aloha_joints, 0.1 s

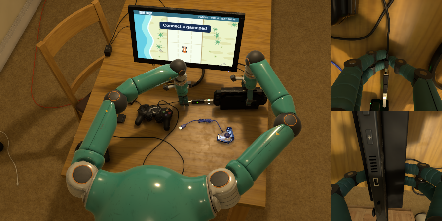R joints 109 74 -66 74 93 -94 22, 618 -357 824, 1 1 -100, 100 6 1, 48, tips 0 -35 134, 12 30 130, -12 30 130. L joints 124 21 -80 50 -83 82 59, 612 -81 768, 0 -11 -99, 100 6 -1, 1, tips 0 10 144, 12 -7 146, -12 -9 146. Torso joints 307. Base. Camera -332 -149 2097, 55 10 -83, 8 -99 -6
[2.160, 0.372, -1.397, 0.881, -1.445, 1.434, 1.026, 0.01, 0.000, 0.010, 0.144, 0.012, -0.007, 0.146, -0.012, -0.009, 0.146, 1.898, 1.300, -1.150, 1.290, 1.627, -1.647, 0.378, 0.38, 0.000, -0.035, 0.134, 0.012, 0.030, 0.130, -0.012, 0.030, 0.130, 0.307, 0.000, 0.000, 0.000]

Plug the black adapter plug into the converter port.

[2.162, 0.361, -1.397, 0.864, -1.444, 1.435, 1.021, 0.00, 0.000, -0.010, 0.133, 0.012, 0.009, 0.138, -0.012, 0.009, 0.137, 1.899, 1.298, -1.151, 1.287, 1.628, -1.651, 0.376, 0.27, 0.000, -0.021, 0.128, 0.012, 0.019, 0.127, -0.012, 0.019, 0.127, 0.306, 0.000, 0.000, 0.000]
